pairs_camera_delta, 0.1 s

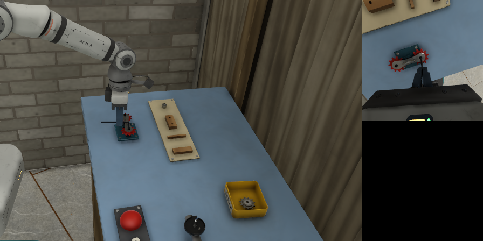R -197 1 1319, -10 84 53, 8 53 -84, 3. Camera 910, 11 -78 -61

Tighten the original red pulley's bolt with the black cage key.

position x=+2 y=+1 z=-1 rotation rx=+5.4 ry=+0.4 rz=+0.4 grip=-3
